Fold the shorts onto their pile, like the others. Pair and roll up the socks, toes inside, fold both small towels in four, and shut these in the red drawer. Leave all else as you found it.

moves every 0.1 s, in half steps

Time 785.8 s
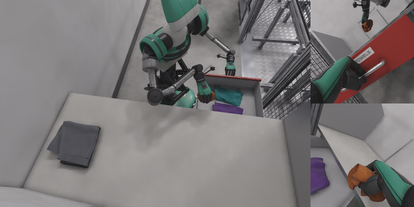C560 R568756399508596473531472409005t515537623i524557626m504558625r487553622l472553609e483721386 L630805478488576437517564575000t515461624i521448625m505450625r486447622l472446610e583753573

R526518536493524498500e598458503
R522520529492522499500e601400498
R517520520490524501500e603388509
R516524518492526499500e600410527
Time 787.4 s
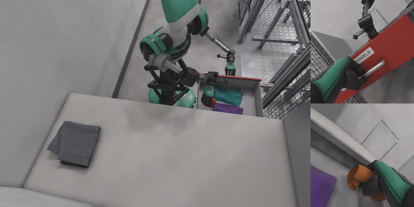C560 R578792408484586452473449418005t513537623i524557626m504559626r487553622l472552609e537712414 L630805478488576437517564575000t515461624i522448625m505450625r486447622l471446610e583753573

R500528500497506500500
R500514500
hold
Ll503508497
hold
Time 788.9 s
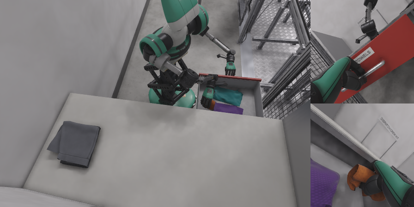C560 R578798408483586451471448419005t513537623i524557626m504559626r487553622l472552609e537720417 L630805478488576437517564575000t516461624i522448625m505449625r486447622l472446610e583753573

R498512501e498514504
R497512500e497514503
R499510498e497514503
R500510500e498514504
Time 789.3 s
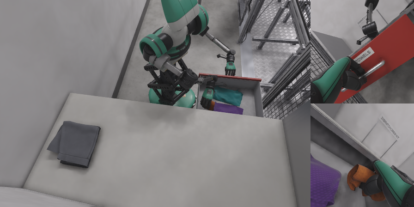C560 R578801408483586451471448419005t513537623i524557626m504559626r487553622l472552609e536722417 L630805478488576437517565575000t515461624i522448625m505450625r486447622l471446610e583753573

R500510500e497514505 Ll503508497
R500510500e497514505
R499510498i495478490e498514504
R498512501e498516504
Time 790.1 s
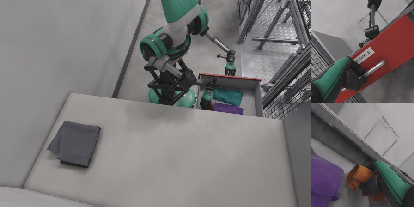C560 R578805408482585451472448420005t512538623i522557626m504559626r487553622l472552609e535728419 L630805478488576437517565575000t516461624i522448625m505449625r486447622l472446610e583753573

R500512500e494514505
R500512500
R499510498
R500510500e494514505 Lr501504498
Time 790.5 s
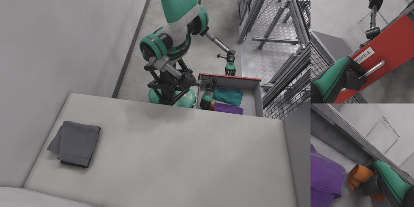C560 R578808408482585451472447420005t512538623i521557626m504559626r487553622l472552609e534730420 L630805478488576437517565575000t516461624i522448625m505449625r486447622l472446610e583753573

R498510501e493518504
R497508500e493516504
R499506498e494512502
hold
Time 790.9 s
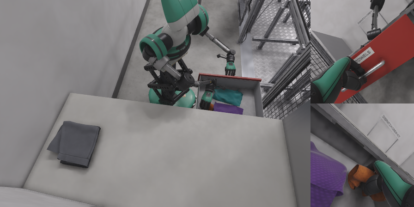C560 R578810408482585450472447420005t512538623i521557626m504559626r487553622l472552609e533733421 L630805478488576437517564575000t516461624i522448625m505449625r486447622l472446610e583753573

hold
hold
hold
Lm500501500
hold
hold
Lm500502499
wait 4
Rt507536482
R500500503t506529487i499483493m500492496r501499499l499504501
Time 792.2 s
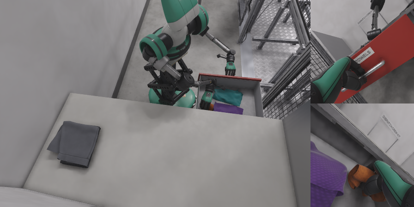C560 R578810408482585450472447420005t513538623i521557626m504558626r487552622l472552609e532734421 L630805478488576437517565575000t516461624i522448625m505450625r486447622l472446610e583753573

R501500504t503505498i500502499m500508500r500509500l498516503
R500498506t502477502i499519500m500520500r500527501l501525502 Ll502507497
R501498504t502469501i499523500m500524500r500530500l501528499
R501498504t501467500i499528499m500520499r501523499l501519498
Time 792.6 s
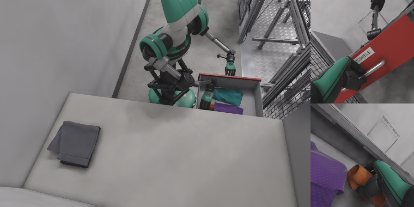C560 R578810408482585450472447420043t515520624i521577626m504580626r487580623l472581611e533734421 L630805478488576437517565575000t515461624i522448625m505450625r486447622l472446609e583753573

R502500506t500480499i500515499r501511498l501512498
R501504507500500500500t500482499i500506500m500504500r500504499
Rt500483499i500499500
R500506506t500482499e507498508
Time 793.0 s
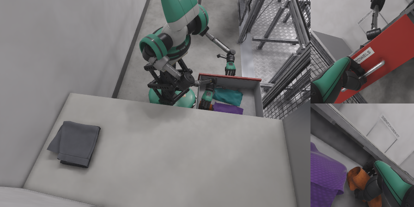C560 R578809409482585450471447420058t516514623i521587625m504587625r487587621l472589609e533734422 L630805478488576437516565575000t515461624i522448625m505450625r486447622l472446609e583753573

R501506507t500481500
R501506507t500481500
R501508507t500481499
R499508508t500480499
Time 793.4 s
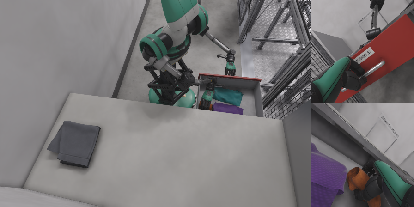C560 R578809410483585450471447420059t516512624i521586625m504587626r487587621l472589609e534733422 L630805478488576437516565575000t515461624i522448625m505450625r486447622l472446609e583753573

R499508508t500479498
R501510507t499479498
R501510507t499479498
R499510508t499480498
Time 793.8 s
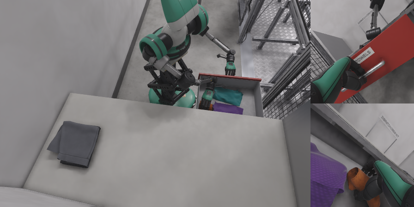C560 R579809411483585450471447420061t516510624i521586625m504587626r487587621l472589609e534733423 L630805478488576437516565575000t515461624i522448625m505450625r486447622l472446609e583753573

R499510508
R499510508t499481497e508500512
R499510508t499482497
R501510507t499483497 Lt502466482
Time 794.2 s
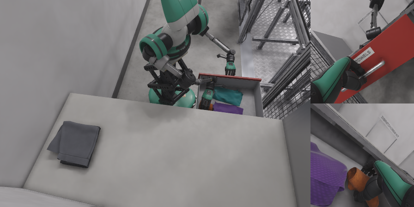C560 R579809412483585450471447420062t516509623i521586625m504587626r487587621l472589609e535732424 L630805478488576437516565575000t515461624i522448625m505450625r486447622l472446609e583753573

R500510506t499486498 Ll502507498
R500508506t500488498 Lt502465481
hold
hold
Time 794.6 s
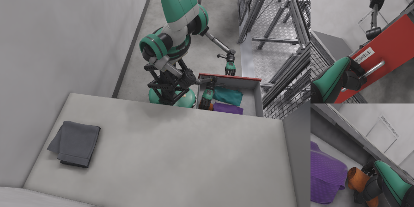C560 R579809412483585450471447420063t516508621i521586625m504587626r487587621l472589609e535733424 L630805478488576437516565575000t515461624i522448625m505450625r486447622l471446610e583753573

Rt499488499 Lt502466482
Rt499485499i500505500m500505500r500505500l500504499
R500502503t499479499i500510500m500510500r500510500l500508497
R500498506t499478499i500510500m500510500r500510500l500508497e507492502 Lt502465481
R500496506l500506497e510488502
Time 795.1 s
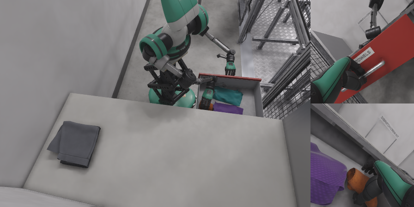C560 R579808413483585450471447420080t516501623i521596625m504596626r487597622l473596606e536732424 L630805478488576437516565575000t515461624i522448625m505450625r486447622l471446610e583753573

R500498506e508490503 Lt502466482
R500498506e505490503
R500496506l499503499e505490503
R500494506501498502500e506490500 Lt502465481
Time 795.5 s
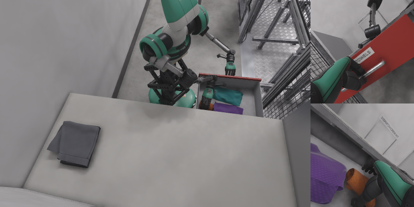C560 R580807414483585450471448420092t515490621i521597625m504597626r487598622l473596607e537729424 L630805478488576437516565575000t515461624i522448625m505450625r486447622l472446610e583753573

R501490504e504488499
R501488504t499501501e504488499
R501490504t500508503e506488500 Lt502466482
R500494503t500509504
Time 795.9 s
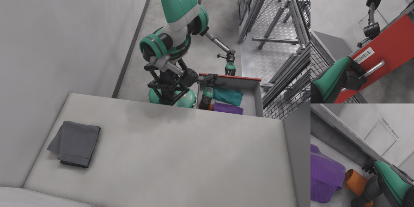C560 R580805415483585451472448419091t515491623i521597625m504597626r487598622l472598606e538727424 L630805478488576437516565575000t515461624i522448625m505450625r486447622l472446610e583753573

hold
Lt502465481
hold
R500498500502500499500t500503500i500497500m500498500r500497500l500498501
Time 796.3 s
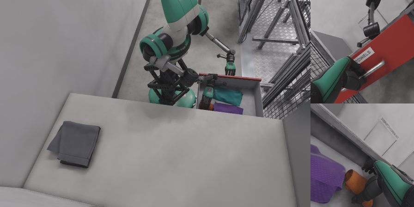C560 R580804415483585451472448419086t515496625i521597625m504597626r487598622l472598606e538726424 L630805478488576437516565575000t515461624i522448625m505450625r486447622l472446610e583753573

R500486503502498499500t500504500i500495500m500496500r500495500l500496502 Lt502466482
R501470507504496499500t500504500i500495500m500496500r500495500e505468485
R501450510507492499500t500504500i500495500m500495500r500495500l500496502e508446475
R502436511510490497500t500504500m500495500l500497501e504434468 Lt502465481
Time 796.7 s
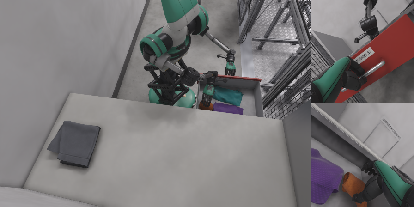C560 R580797416486587453475451416075t515501625i521590625m504592626r487592621l472593608e539720420 L630805478488576437516565575000t515461624i522448625m505450625r486447622l472446610e583753573

R501430510512488495500t500504500
R498432504513484497500t500509500i500495500r500494500l500495501
R497438497513480500500t500501500i501500500r500499500l500499500e475452450 Lt502466482
R496444493513476500500i500501500l500501500
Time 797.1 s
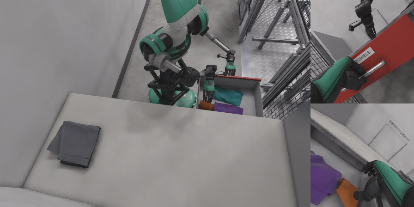C560 R581784417494592460485460410067t515507625i521588625m504589626r487588621l472590609e536708411 L630805478488576437516565575000t515461624i522448625m505450625r486447622l472446610e583753573

R492450488514472501500
R493452485514472501500
R491456484513472500500
R491458481513472500500
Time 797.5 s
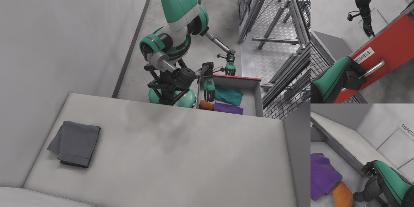C560 R579774415501595469504469405070t515504625i521589625m504589626r487589621l472592608e528698401 L630805478488576437516565575000t515461624i522448625m505450625r486447622l472446610e583753573

R493462480514472501500
R493464480514472501500
R493466480511472501500
R493466477510472502500
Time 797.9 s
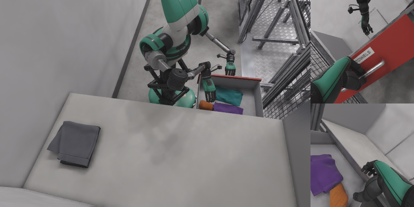C560 R578767411506597478524478406070t515504625i521589625m504589626r487589621l472592608e516689393 L630805478488576437516565575000t515461624i522448625m505450625r486447622l472446610e583753573

R495468476508470503500 Lt502465481
R495470473508470503500
R494472471508470503500
R492474470508470503500 Lt502466482
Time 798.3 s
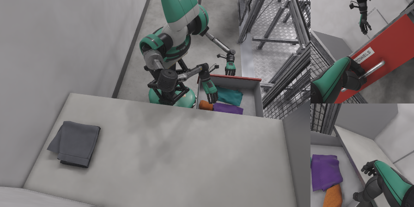C560 R577761406507599486545484412070t515504625i521589625m504589626r487589621l472592608e503683388 L630805478488576437516565575000t515461624i522448625m505450625r486447622l472446610e583753573

R494478471508474503500
R493482474507478502500
R496488480507482502500
R498492486504488502500
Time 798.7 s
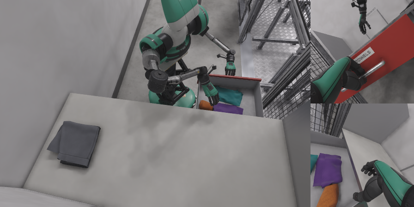C560 R576758401507599491557489419070t515504625i521589625m504589626r487589621l472592608e490681385 L630805478488576437516565575000t515461624i522448625m505450625r486447622l472446610e583753573

R498494491501494502500
R497498497500498500500
hold
R500500500
Lt505465480i498517491m500507495r502505498l501504499
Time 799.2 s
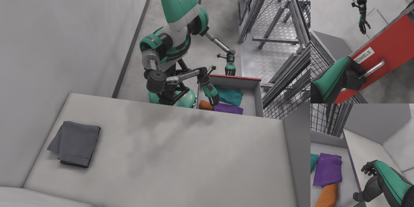C560 R576757400507599492559490420070t515504625i521589625m504589626r487589621l472592608e488681385 L630805478488576437516565575000t515461624i522448625m505450625r486447622l472446610e583753573

L502492496
L502492493
L502492490
L502490487
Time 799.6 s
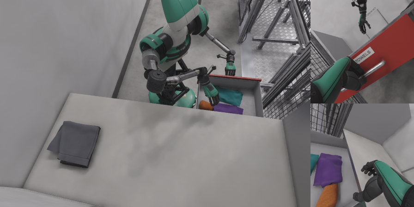C560 R576757400507599492559490420070t515504625i521589625m504589626r487589621l472592608e489681385 L630806478488576437516565575000t516461623i520450624m504452623r488449621l472445610e583754573

L501490483
L500490479
L499490477
L499490474
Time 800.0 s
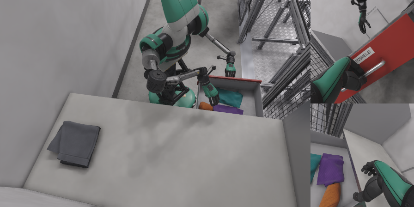C560 R576757400507599492559490420070t515504625i521589625m504589626r487589621l472592608e489681385 L629806474487576437516565575000t516461623i520450623m504452623r488449621l472445610e583755571

L499490472
L498490470
L498490467
L498490467
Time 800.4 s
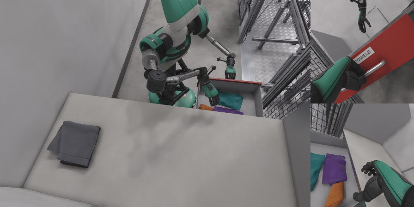C560 R576757400507599492559490420070t515504625i521589625m504589626r487589621l472592608e489681385 L628806468487576437516565575000t516460623i520450623m504452623r488449621l472445610e584756569

L498490467
L498490467
L498490467
L498490467
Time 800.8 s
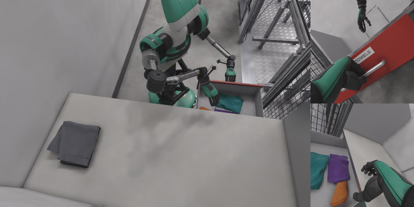C560 R576757400507599492559490420070t515504625i521589625m504589626r487589621l472592608e489681385 L627806462487576437516565575000t516460623i520450623m504452623r488449621l472445610e585758566

L497490469
L497490469
L498490467
L498490467
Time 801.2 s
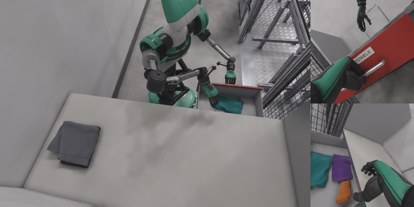C560 R576757400507599492559490420070t515504625i521589625m504589626r487589621l472592608e489681385 L626806456487576437516565575000t516460623i519450623m504452623r488449621l472445610e585759563

L498490467
L498490467
L498490467
L497490469
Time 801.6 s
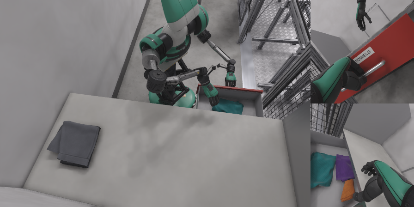C560 R576757400507599492559490420070t515504625i521589625m504589626r487589621l472592608e489681385 L625806450487576437516565575000t516460623i519450623m504452623r488449621l472445610e586760559

L497490469
L498490467
L498490467
L498490467
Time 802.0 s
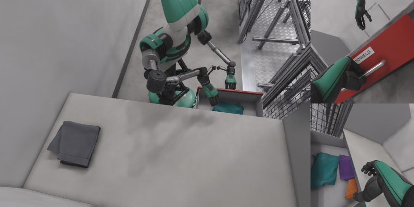C560 R576757400507599492559490420070t515504625i521589625m504589626r487589621l472592608e489681385 L624806444487576437516565575000t516460623i519450623m504452623r488450621l472445610e587762555

L498490467
L498490467
L498490470
L497488469
